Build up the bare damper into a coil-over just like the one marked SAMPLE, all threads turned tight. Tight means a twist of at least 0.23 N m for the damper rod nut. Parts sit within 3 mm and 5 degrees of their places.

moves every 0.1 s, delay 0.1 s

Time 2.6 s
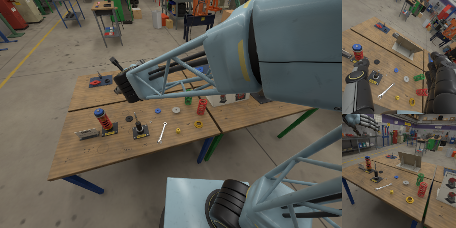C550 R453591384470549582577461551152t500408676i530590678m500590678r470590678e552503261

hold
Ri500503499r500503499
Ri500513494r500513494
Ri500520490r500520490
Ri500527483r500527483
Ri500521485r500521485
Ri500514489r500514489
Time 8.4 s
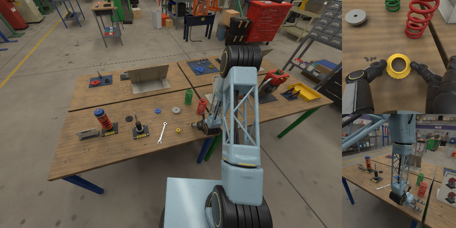C550 R561728418492572569599500512062t500456676i530624657m500541678r470624657e563562366

Re500502501
hold
hold
R500502500
R500503500
hold
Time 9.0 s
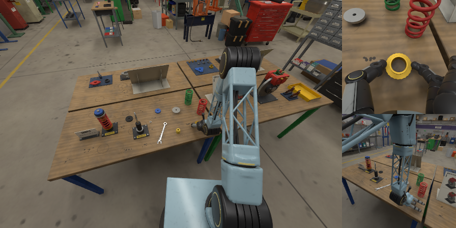C550 R561729418492572569599500512064t500455676i530624657m500543678r470624657e563563367

hold
Rt500505499i500498502m500492499r500498502
Ri500496503r500496504
Rt500505500i500495504r500495504
Rt500506499i500495504m500492499r500495504
Rt500507499i500496503m500491499
Rt500508499i500496503m500490499r500494504
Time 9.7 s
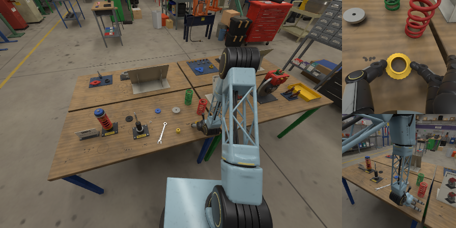C550 R561729418492572569599499512059t500457675i530619661m500539677r470621660e563563367

R500502500500500501500t500508500i500497503m500489499r500494505
Rt500507499i500497502m500489498
R499501500t500507499i500497502m500488498r500495504
R499499500t500508499m500487497r500494504
R496491500i500499501m500486497r500494504
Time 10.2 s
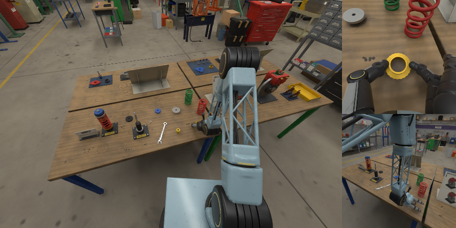C550 R562728418492572569599499512052t500461675i530614665m500537678r470619662e563563367

R491479499t500509498i500498501m500484496r500494504
R482469497500497501500t500513497i500498502m500480495r500496503
R471462495500494501500e486464475
R463461494500492500500t500514497i500498501m500478494r500498502
R459462494500491500500t500515497i500497501m500476493r500498502
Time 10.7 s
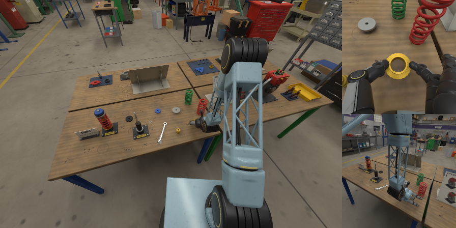C550 R554717417489572568599500516052t500462675i530612667m500537678r470612667e559552359

R458465494500491500500i500498501m500474493
R458466494500491500500
R455467493500491500500t500516496i500499501m500471491
R454468493500491501500
R454469493500491501500t500517496i500498502m500469490e486477472
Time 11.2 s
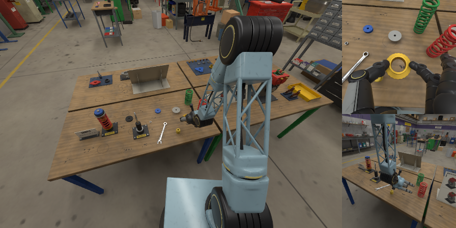C550 R531698413479572566595499531051t500463675i530609668m500537678r470610669e551535344

R454470493500491500500t500518496i500498502m500468490r500499500e485479472
R452471493500490500500t500519495i500497502m500467489e488481473
R453472493500490500500t500520495i500499500m500466488r500498501
R453473493500491501500m500464488r500496502
R451474493499491501500t500521494i500498501m500463487
